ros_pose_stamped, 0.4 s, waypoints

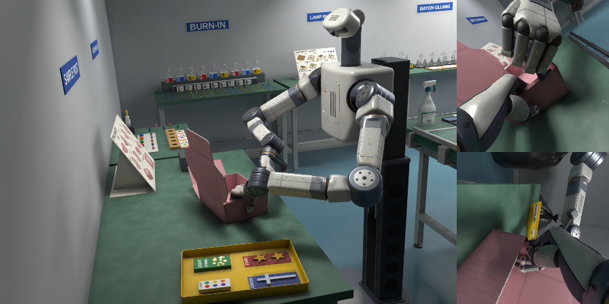R 478 126 896, 79 22 -57, -26 97 1, 0, tips 32 66 100, 20 42 63, 5 40 64, -10 38 59, -22 38 54. L 509 145 838, 5 -25 -97, -19 95 -25, 4, tips 15 -37 123, 21 -57 125, 3 -56 124, -12 -58 121, -28 -59 109. Base. Camera 815 1592 1544, -16 -94 -31, -98 19 -7
right_pose: {position: {x: 0.4781, y: 0.1263, z: 0.8961}, orientation: {x: -0.112, y: 0.878, z: 0.064, w: 0.460}}
right_gripper: {position: 0.0000}
right_thumb: {thumb_x: 0.0318, thumb_y: 0.0660, thumb_z: 0.1003}
right_index: {index_x: 0.0204, index_y: 0.0421, index_z: 0.0632}
right_middle: {middle_x: 0.0054, middle_y: 0.0403, middle_z: 0.0643}
right_ring: {ring_x: -0.0099, ring_y: 0.0376, ring_z: 0.0588}
right_little: {little_x: -0.0222, little_y: 0.0376, little_z: 0.0543}
left_pose: {position: {x: 0.5095, y: 0.1452, z: 0.8381}, orientation: {x: -0.100, y: 0.987, z: -0.126, w: 0.014}}
left_gripper: {position: 0.0044}
left_thumb: {thumb_x: 0.0152, thumb_y: -0.0375, thumb_z: 0.1234}
left_index: {index_x: 0.0212, index_y: -0.0572, index_z: 0.1247}
left_middle: {middle_x: 0.0033, middle_y: -0.0565, middle_z: 0.1243}
left_ring: {ring_x: -0.0124, ring_y: -0.0575, ring_z: 0.1210}
left_little: {little_x: -0.0277, little_y: -0.0588, little_z: 0.1094}
base: {forward: 0.0000, left: 0.0000, turn_left: 0.000}

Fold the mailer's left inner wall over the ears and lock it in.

right_pose: {position: {x: 0.4796, y: 0.1236, z: 0.8761}, orientation: {x: -0.092, y: 0.881, z: 0.094, w: 0.455}}
right_thumb: {thumb_x: 0.0358, thumb_y: 0.0655, thumb_z: 0.1029}
right_index: {index_x: 0.0206, index_y: 0.0418, index_z: 0.0635}
right_middle: {middle_x: 0.0053, middle_y: 0.0401, middle_z: 0.0643}
right_ring: {ring_x: -0.0099, ring_y: 0.0373, ring_z: 0.0588}
right_little: {little_x: -0.0215, little_y: 0.0367, little_z: 0.0551}
left_pose: {position: {x: 0.5094, y: 0.1452, z: 0.8341}, orientation: {x: -0.100, y: 0.987, z: -0.126, w: 0.012}}
left_gripper: {position: 0.0000}
left_thumb: {thumb_x: 0.0148, thumb_y: -0.0502, thumb_z: 0.1190}
left_index: {index_x: 0.0210, index_y: -0.0489, index_z: 0.1216}
left_middle: {middle_x: 0.0041, middle_y: -0.0488, middle_z: 0.1204}
left_ring: {ring_x: -0.0123, ring_y: -0.0566, ring_z: 0.1206}
left_little: {little_x: -0.0278, little_y: -0.0576, little_z: 0.1085}
base: {forward: 0.0000, left: 0.0001, turn_left: 0.000}
